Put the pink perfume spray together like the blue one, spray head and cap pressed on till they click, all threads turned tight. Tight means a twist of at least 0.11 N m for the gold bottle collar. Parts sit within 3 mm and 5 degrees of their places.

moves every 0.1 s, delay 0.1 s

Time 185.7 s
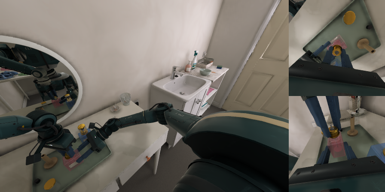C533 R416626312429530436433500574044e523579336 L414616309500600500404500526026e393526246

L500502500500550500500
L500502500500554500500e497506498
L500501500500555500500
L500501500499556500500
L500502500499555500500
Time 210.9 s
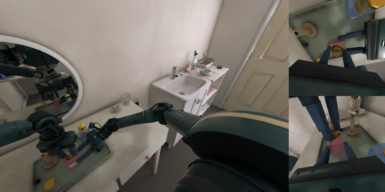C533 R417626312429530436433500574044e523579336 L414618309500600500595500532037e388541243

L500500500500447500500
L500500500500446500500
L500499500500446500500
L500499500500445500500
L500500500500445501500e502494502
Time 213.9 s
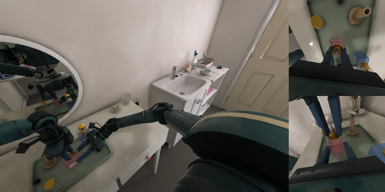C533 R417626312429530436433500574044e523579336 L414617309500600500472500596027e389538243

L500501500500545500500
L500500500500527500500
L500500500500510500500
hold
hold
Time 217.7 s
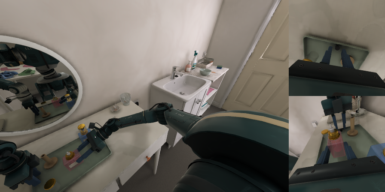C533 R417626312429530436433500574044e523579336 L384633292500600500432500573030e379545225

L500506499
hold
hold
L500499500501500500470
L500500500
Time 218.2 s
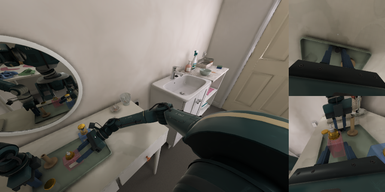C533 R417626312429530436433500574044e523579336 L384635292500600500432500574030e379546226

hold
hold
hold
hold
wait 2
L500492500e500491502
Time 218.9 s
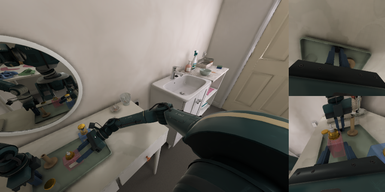C533 R417626312429530436433500574044e523579336 L384635292500600500432500574014e379546225

L501482501e500487499
L506469504
L512462507
L522461513
L531465518
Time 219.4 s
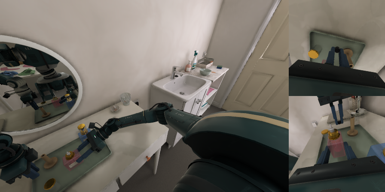C533 R417626312429530436433500574044e523579336 L388621294500600501432499573014e379539225

L536470521
L538474522
L538478522
L534482520e516488524
L523495513
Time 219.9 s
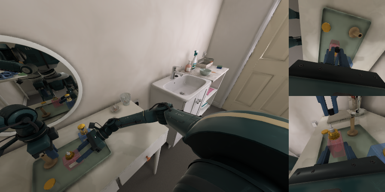C533 R416626312429530436433500574044e523579336 L409606306500600500432500574014e385531236

L511508506
L503509502
hold
hold
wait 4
L504501503
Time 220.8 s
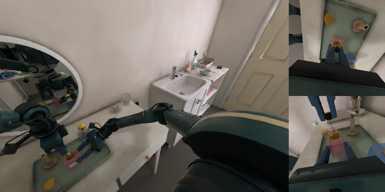C533 R417626312429530436433500574044e523579336 L413607309500600500432500574014e388531241

L507503505
L506504504
L502504501
L500506500
L499509500
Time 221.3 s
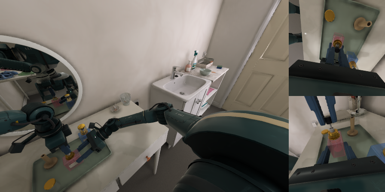C533 R417626312429530436433500574044e523579336 L415609310500600500432500574014e389532243

L500512500
L500515500
L500514500
hold
hold
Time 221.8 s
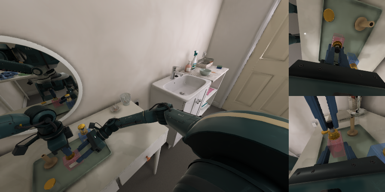C533 R416626313429530436433500574044e523579336 L415612310500600501432500574015e389534244

L500503500
L500499500
L500498500
hold
hold
L500499500500500500510
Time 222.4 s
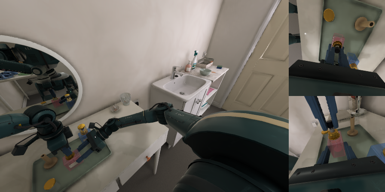C533 R417626312429530436433500574044e523579336 L415612310500600500432500574014e389534243

hold
L500499500
hold
L500496500
L500488500
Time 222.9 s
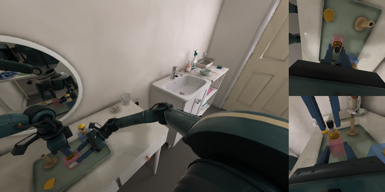C533 R417626312429530436433500574044e523579336 L415611310500600500432500574024e389533243

L497486492500500501527
L492490476
L486499463
L484508457
L485518460
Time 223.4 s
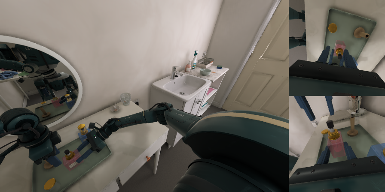C533 R417626312429530436433500574044e523579336 L411607298499600501432499574048e384530235

L489529469
L493531480e494512489
L497524491e499509500
L500515498e500505502
hold
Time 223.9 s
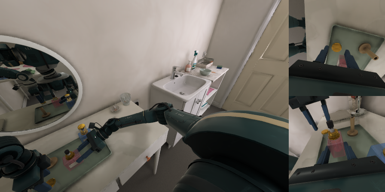C533 R417626312429530436433500574044e523579336 L406621286499600500432499574051e379534224

L500501500
hold
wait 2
L499507500
L499514499
L499517499
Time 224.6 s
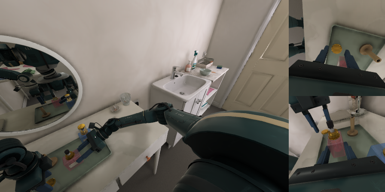C533 R417626312429530436433500574044e523579336 L406624286499600500432499574051e379536225

L499515499
L500509499
hold
hold
L500500500500500499460
L500500500500500499460
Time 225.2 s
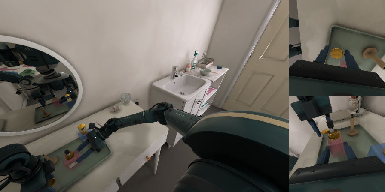C533 R417626312429530436433500574044e523579336 L406629286499600500432499574051e379539226

L500501500500500500460
L500501500500500500462
hold
hold
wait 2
L500493500
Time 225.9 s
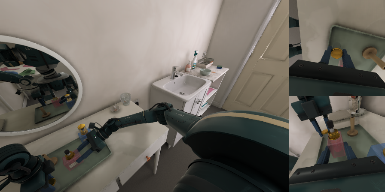C533 R417626312429530436433500574044e523579336 L406629286500600500432500574034e379539225

L500485500
L500473503
L502463506
L503459512499500500500
L505459518e508480512
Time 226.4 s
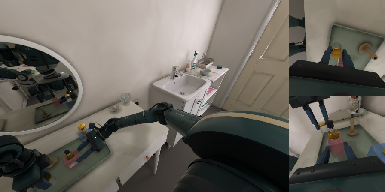C533 R417626312429530436433500574044e523579336 L407615288500600500432500574034e379532224

L507463526e511481518
L509468532
L510475534
L509483531
L505496520
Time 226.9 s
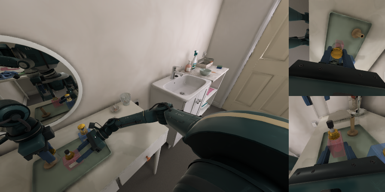C533 R417626312429530436433500574044e523579336 L411598302500600499432501573034e385526234

L502507510
L500508503
hold
hold
hold
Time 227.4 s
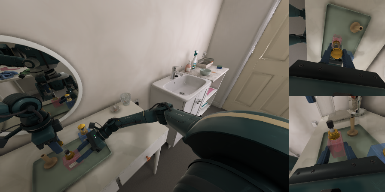C533 R417626312429530436433500574044e523579336 L412599308500600500432500574034e388527239

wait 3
L504503503
L507508505
L505514504
L502519502
L500520500
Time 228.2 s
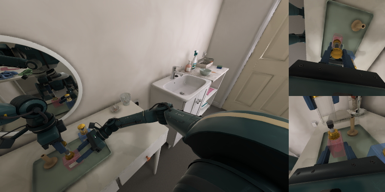C533 R416626312429530436433500574044e523579336 L414602309500600500432501573034e389529241

L500517500
L500514500
L500512500
L500511500
L500511500
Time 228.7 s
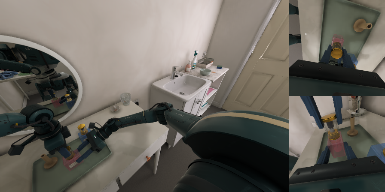C533 R417626312429530436433500574044e523579336 L414611309500600500432500573034e389533243

L500511500
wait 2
L500507500
L500503500
L500499500
L500496500
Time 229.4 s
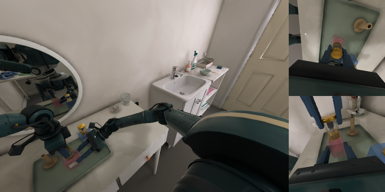C533 R416626312429530436433500574044e523579336 L414611309500600500432500574034e388533243

L500495500
hold
hold
hold
R500502500501500500517 L500497500500500500518
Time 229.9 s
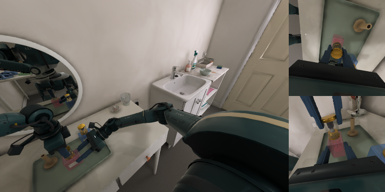C533 R416626312429529436433500574044e523579336 L414610309500600500432500573034e389533242

hold
hold
hold
R501500502 L500500500
R506497506 L500493500
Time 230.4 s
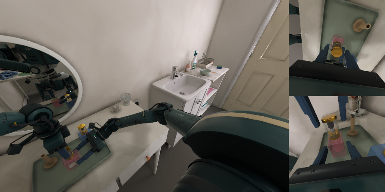C533 R416626312429530436433500574061e523579336 L414609309500600500432500573052e388532242

R513494512 L500484500
R523490520 L501471499e501482496
R529485527 L502461497
R531479529 L505457494
R528477526 L507460492
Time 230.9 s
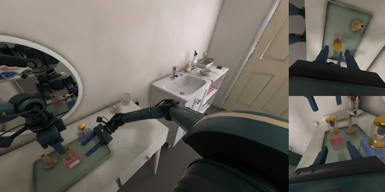C533 R428621322429530436433499574061e535574341 L415595308500600500432500573052e388523239

R521481519 L506470492
R513488512 L504481494
R506494505 L502491497
hold
hold
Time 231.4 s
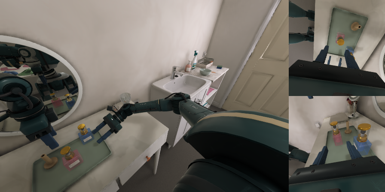C533 R436613330429530436433499574061e542570342 L417583305500600500432500573052e389519237

hold
hold
hold
hold
hold
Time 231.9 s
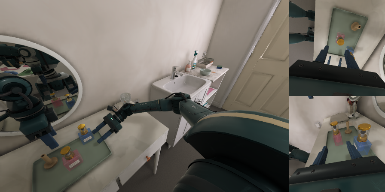C533 R436613330429530436433499574061e542570342 L417583305500600500432500573052e389519237

hold
hold
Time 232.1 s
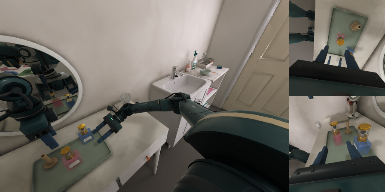C533 R436613330429530436433499574061e542570342 L417583305500600500432500573052e389519237

hold
hold
R500500501
done
